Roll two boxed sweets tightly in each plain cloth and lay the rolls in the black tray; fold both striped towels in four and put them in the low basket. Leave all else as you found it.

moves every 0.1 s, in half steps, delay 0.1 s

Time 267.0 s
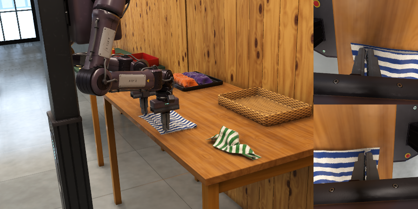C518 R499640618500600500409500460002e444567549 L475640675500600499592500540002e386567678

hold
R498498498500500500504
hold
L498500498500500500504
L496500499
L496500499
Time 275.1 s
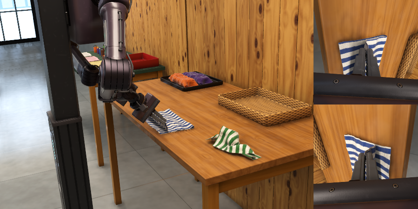C518 R498631617565570529436571472002e465558528 L473631675565571528564429529002e383557709

hold
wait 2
R500500498
R502498500 L500498500500500502500
R513486504497500505500 L511484506499500504500
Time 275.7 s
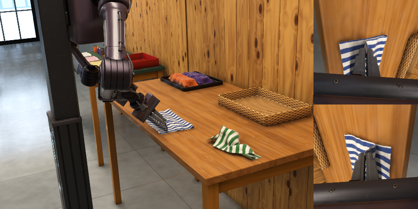C518 R498631617565571529435571472002e465558528 L473631675565570528564429529002e383557709

R526468509496500511500 L526466511496500509500
R535456516494500513500 L535456516494500513500e520496523
R540452517494500513500 L542452519495500515500
R542454519495500515500 L544454520493500516500
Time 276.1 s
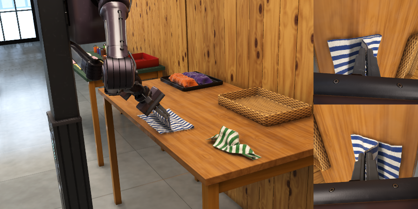C518 R502626619561574527432567470002e468558528 L476626676561574527568433530002e385557712

R542458519495500515500 L544458518493500516500
R544464520493500516500 L544464518494500513500
R547468522493500516500 L548468520494500513500
R551472523495500515500 L553472521493500516500
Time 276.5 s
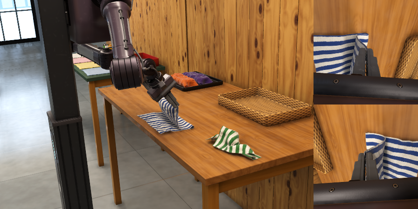C518 R512617623552582523425557467002e474558530 L487617681552582523575443533002e391558715

R555474524495500515500 L555474523493500516500
R555476521493500516500 L553476525493500516500
R552478519493500516500 L551478525493500516500
R548480520494500513500 L547482522494500513500
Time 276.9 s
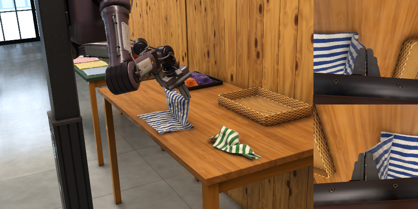C518 R526610629541590518418544464002e467565538 L500610687541590518582456536002e393565704

R544484518496500511500 L542484519496500511500
R533488514497500507500 L533488514498500509500
R518492509499500504500 L520492509499500504500
R500496500500500500500 L500496500
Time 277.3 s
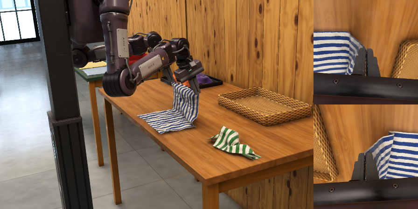C518 R535607633532594514414535462002e464571554 L510607691532594514586465538002e404571691

R485500495501500496500 L485500495501500496500
R474506489502500491500 L474504489502500491500
R467508486504500489500 L467508484504500489500
R465510484506500489500 L465512484506500489500
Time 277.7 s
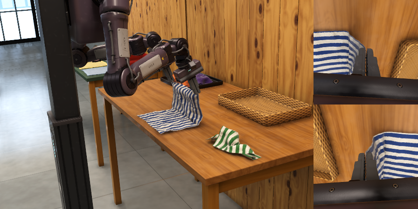C518 R534607633534593515415537463002e465570551 L509607691534593514585463538002e401570693

R463512484506500489500 L463512484506500487500
R459516485506500487500 L462516482506500487500e476464569
R459520485506500487500e557460443 L460520481506500487500e493464572
R458526481506500487500e554466460 L458524479506500487500
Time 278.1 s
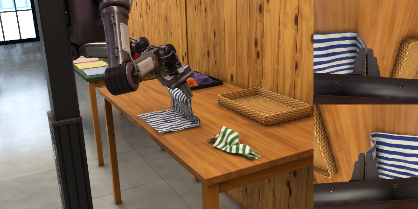C518 R525610629543588519419547465002e470563536 L500611687543588519581453536002e393563707

R454530480507500484500e540476476 L456530480505500485500
R456532480507500484500 L454532482507500484500
R456532480505500485500 L454530484507500484500
R460532481505500483500 L458532483507500484500
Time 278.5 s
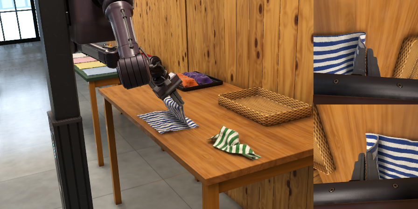C518 R516617625553582524425558468002e478557529 L491617682553582523575442533002e393557718

R463530484505500483500 L460532483507500484500
R467532488505500485500 L465532484507500484500
R469532487506500487500 L467532484508500486500
R471530487508500486500 L467530486506500487500
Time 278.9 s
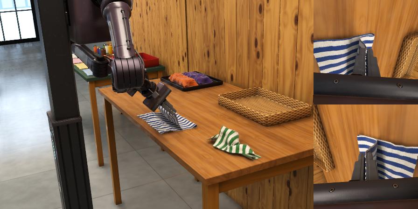C518 R509623621561575527432567470002e473558529 L483623679561575526568433530002e389557715

R472528489506500487500 L469528487506500487500
R474526491506500487500 L474528489504500487500
R476526490506500489500 L477526488504500489500
R480524489504500489500 L478524492504500489500
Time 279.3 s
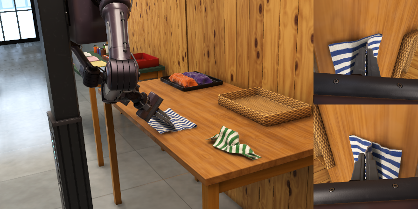C518 R503630619568567530439575473002e469559530 L476630676568567530561425527002e387559711

R480522493504500491500 L480522491504500489500
R482520493504500491500 L484520493504500491500
R486518492502500491500 L487518494505498493500
R491510498501500496500 L491510496
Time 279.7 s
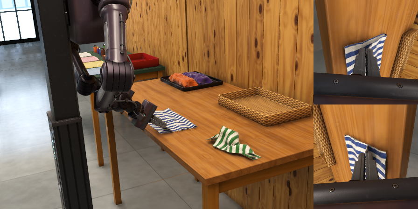C518 R498636617574559533446581476002e465561532 L472636674574559532554419524002e386560707

R498504498
R500500500
hold
hold
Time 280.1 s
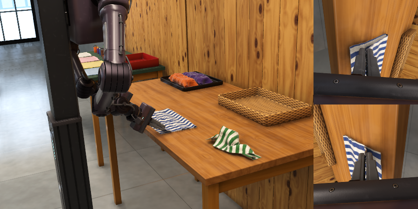C518 R497637616575557533447582477002e464561533 L471637674575558533553418523002e386561705

hold
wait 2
R498502498502500498500 L498504498502500498500
R494506499501500496500 L498506498501500496500
R492508499503500493500e479504506 L495508497501500494500
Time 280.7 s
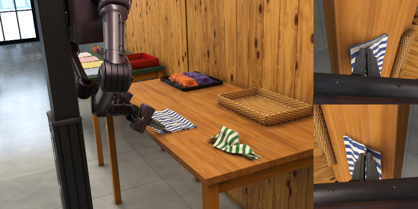C518 R497638616575557533448582477002e464562533 L471638674575557534552418523002e386561704

R491508498e474502505 L496508499503502493500
R493508497501500496500 L496508499
R496506499501500496510 L498506498502500498510
R498502498502500498505 L500502498500500498505
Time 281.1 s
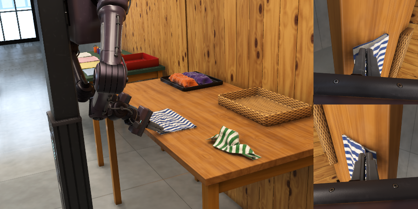C518 R495639616578553534451585478002e460562534 L470639673577553534549416521002e386562703

R500500500500500500508 L500500498500500498508
R500500500
hold
R498500498 L498500500
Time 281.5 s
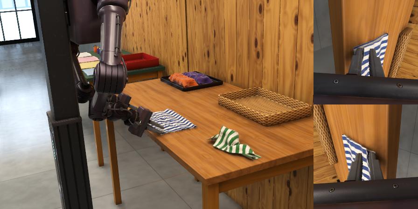C518 R495640616578553534452585479011e459562534 L470640673578553534548415521012e386562702

R496500499 L496500499
R495500497 L494498499
R493498497 L493498497
R489498496 L491500496
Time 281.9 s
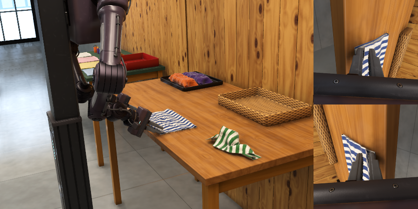C518 R495640616578553534452585479010e459562534 L469640673578553534548415521010e386562702

R487500494 L487500494
R484500493 L482498493e486496490
R482500493e483494495 L482500491e481494485
R482500493e477494494 L484500493e481494487
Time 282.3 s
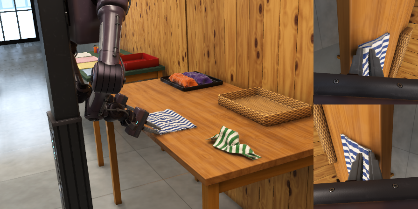C518 R492640615578553534452585479010e458562534 L466640672578553534548415521010e384561701

R484500493e481494495 L485500495e484494491
Re489496498
L498500498
R500500500
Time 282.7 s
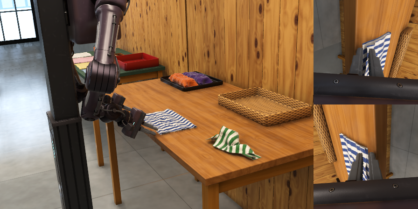C518 R489640613578553534452585479010e454561533 L463640670578553534548415521010e381560699

hold
hold
hold
R505488503499500504503 L504488501497500507503
R509478506496500511507 L509478504496500511507
